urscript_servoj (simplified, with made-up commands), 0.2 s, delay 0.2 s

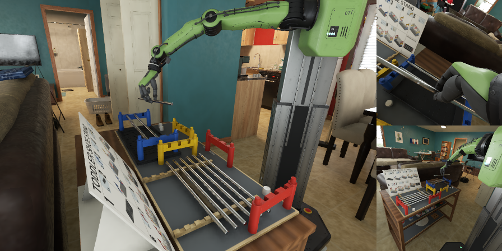R joints -66 88 39 39 134, 204 -763 228, -4 25 -97, 69 -69 -20, 7, tips 14 34 126, 20 56 126, 6 57 126, -10 40 66. Torso joints 829. Base. Camera 1093 -410 441, -92 -18 -34, -20 98 3
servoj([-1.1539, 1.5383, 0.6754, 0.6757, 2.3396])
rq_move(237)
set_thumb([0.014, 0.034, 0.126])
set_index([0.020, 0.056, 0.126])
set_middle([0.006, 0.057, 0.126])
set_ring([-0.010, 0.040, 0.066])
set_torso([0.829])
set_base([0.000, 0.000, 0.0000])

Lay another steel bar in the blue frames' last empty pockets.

servoj([-1.0550, 1.4286, 0.9113, 0.2196, 2.1928])
rq_move(255)
set_thumb([0.013, 0.048, 0.122])
set_index([0.020, 0.050, 0.124])
set_middle([0.005, 0.049, 0.122])
set_base([0.000, 0.000, -0.0001])
